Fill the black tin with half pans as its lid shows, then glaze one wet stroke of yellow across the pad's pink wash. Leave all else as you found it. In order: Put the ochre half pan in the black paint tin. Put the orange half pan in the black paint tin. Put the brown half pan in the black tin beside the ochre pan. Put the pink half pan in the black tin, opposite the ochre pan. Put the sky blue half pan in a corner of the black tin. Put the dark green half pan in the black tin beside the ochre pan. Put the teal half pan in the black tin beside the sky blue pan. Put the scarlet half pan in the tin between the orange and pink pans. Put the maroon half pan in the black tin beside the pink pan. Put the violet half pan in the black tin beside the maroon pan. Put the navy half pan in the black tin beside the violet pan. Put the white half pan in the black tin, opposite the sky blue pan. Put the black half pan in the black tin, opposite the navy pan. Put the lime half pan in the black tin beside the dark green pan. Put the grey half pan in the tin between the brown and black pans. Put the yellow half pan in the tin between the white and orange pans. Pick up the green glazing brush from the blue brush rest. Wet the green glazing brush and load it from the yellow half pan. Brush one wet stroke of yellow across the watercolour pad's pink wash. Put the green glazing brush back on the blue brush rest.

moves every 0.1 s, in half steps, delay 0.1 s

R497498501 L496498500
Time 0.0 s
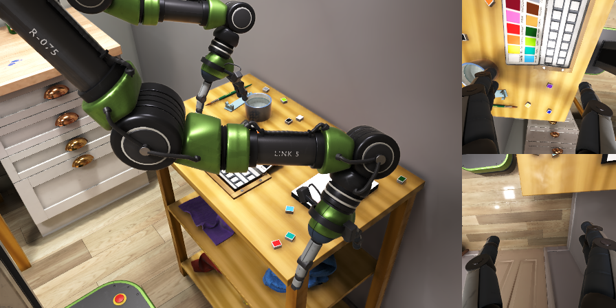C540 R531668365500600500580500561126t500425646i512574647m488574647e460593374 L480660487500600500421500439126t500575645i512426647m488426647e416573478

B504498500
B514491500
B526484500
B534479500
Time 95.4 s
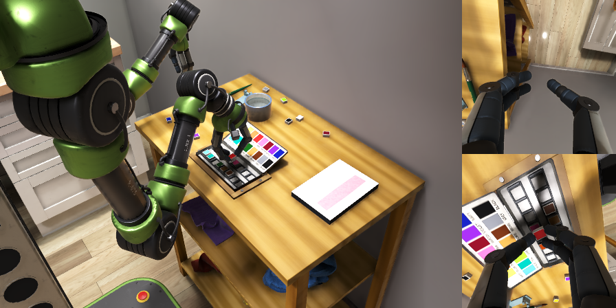C540 R486684466500600500404500471010t500486645i512517647m488511646e442673392 L444679570500600500439500579025t500522645i512480646m488480646e402661499

R495512509
R499508502
R499506497
hold
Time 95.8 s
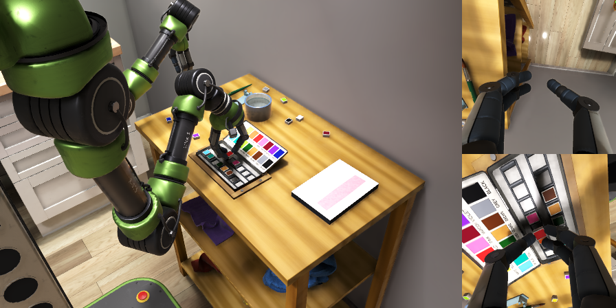C540 R485686468500600500405500470010t500486645i512517647m488511646e442673393 L444679570500600500439500579025t500522645i512480646m488480646e402661499

R499502497
hold
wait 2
R503500499500508500500
R505502498500516500500
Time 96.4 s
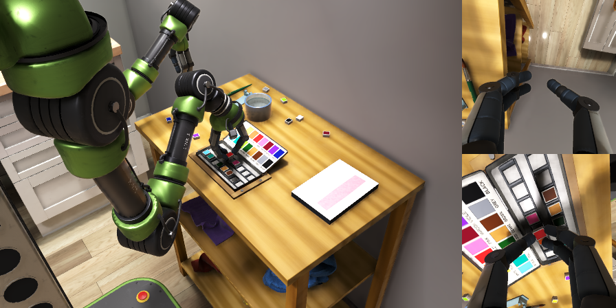C540 R485686468500600500405500470010t500486645i512517647m488511646e442673392 L444679570500600500439500579025t500522645i512480646m488480646e402661499

R505506498500516500500
R504508497
R501508498500504500500
R501508498
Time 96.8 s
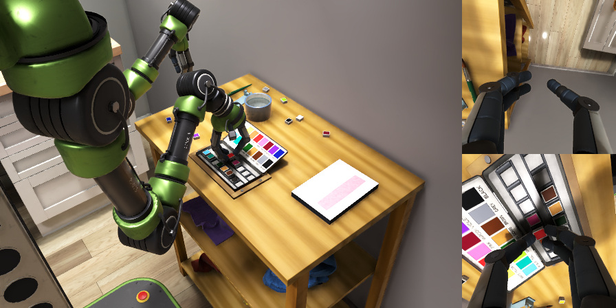C540 R486688468500600500403500478010t500486645i512517647m488511646e442673393 L444679570500600500439500579025t500522645i512480646m488480646e402661499

R499508497
Rt500502499i500495498
R501508498t500501500i500498500
R501508498t500499500i500501500
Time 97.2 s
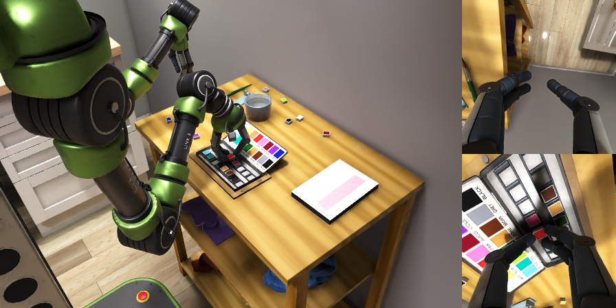C540 R486688468500600501402500478010t500486645i512516647m488510644e442673393 L444679570500600500439500579025t500522645i512480646m488480646e402661499

Rt500498500i500503500m500503501
Rt500497500i500504500m500504501
Rt500496500i500504500m500505501
Ri500502500m500506502
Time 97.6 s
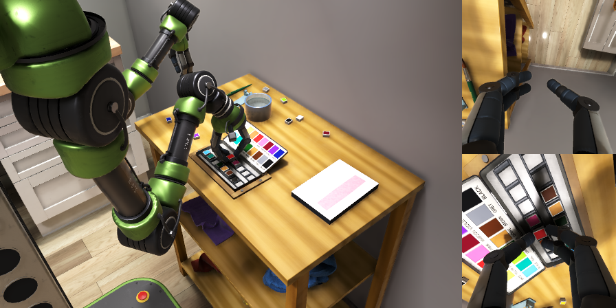C540 R486688468499600501402500478013t500485645i512520647m488511644e442673393 L444679570500600500439500579025t500522645i512480646m488480646e402661499

Rt500495501i500499500m500507503
Rt500494501i500499500
R499498497m500508503
R501490498t500491502i500501500m500512504
R504480500498502499500t500491502m500513504
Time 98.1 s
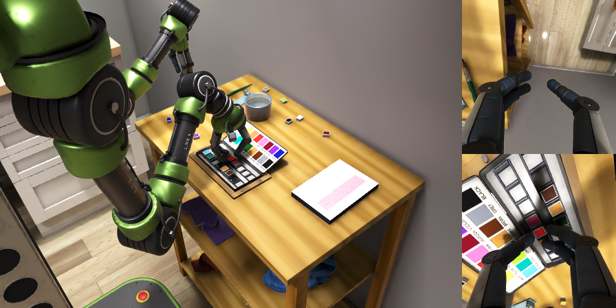C540 R486688468500600500402500478017t500483644i512520647m488514644e443673393 L444679570500600500439500579025t500522645i512480646m488480646e402661499

R512472502t500491502m500512503
R526466507501506498500t500494501i500500499m500502500
R544466512500510500500t500501500m500497499
R568464520500514500500t500504500
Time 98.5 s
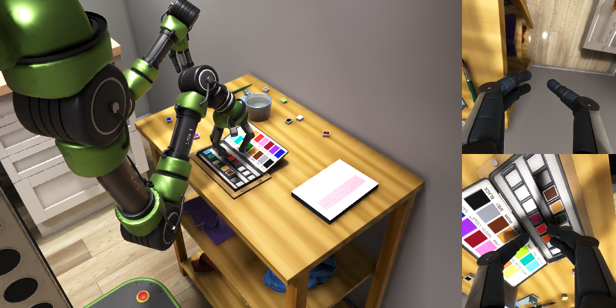C540 R489684469500600500402500480031t500474646i512521647m488524647e445672398 L444679570500600500439500579025t500522645i512480646m488480646e402661499

R591464525500518500500t500504499
R607468532500520500500
R615474534501522498500
R621486537501524498500
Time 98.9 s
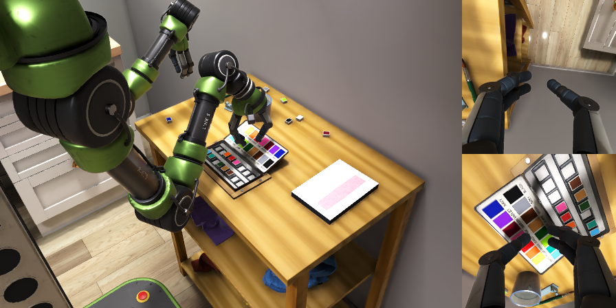C540 R502678474499600500401499490026t500478645i512521646m488521647e452668406 L444679570500600500439500579025t500522645i512480646m488480646e402661499

R621496537501524498500
R621508537501524498500
R621518537501524498500
R620526539501524498500
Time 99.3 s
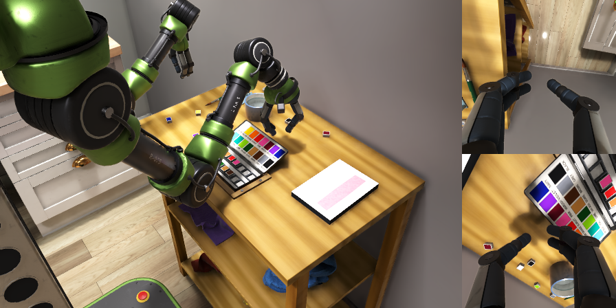C540 R526678481500600500400500506025t500478645i512521646m488521647e466658419 L444679570500600500439500579025t500522645i512480646m488480646e402661499

R618528538501522498500
R607528534501520498500
R591526528501518498500
R568522520503514499500
